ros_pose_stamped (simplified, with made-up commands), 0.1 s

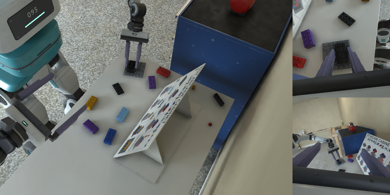R 456 -199 1127, 11 99 -7, 92 -13 -37, 128. L 402 255 787, 20 -54 -82, -94 -35 0, 39. Base. Camera 893 -520 1824, -26 51 -82, 86 50 4
right_pose: {position: {x: 0.4561, y: -0.1986, z: 1.1269}, orientation: {x: -0.626, y: -0.378, z: -0.414, w: 0.542}}
right_gripper: {position: 0.1280}
left_pose: {position: {x: 0.4016, y: 0.2554, z: 0.7874}, orientation: {x: 0.782, y: -0.545, z: 0.248, w: 0.175}}
left_gripper: {position: 0.0394}
base: {forward: 0.0000, left: 0.0000, turn_left: 0.000}

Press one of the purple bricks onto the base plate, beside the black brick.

right_pose: {position: {x: 0.4561, y: -0.1984, z: 1.1271}, orientation: {x: -0.626, y: -0.378, z: -0.414, w: 0.542}}
left_pose: {position: {x: 0.4016, y: 0.2554, z: 0.7994}, orientation: {x: 0.782, y: -0.545, z: 0.248, w: 0.174}}
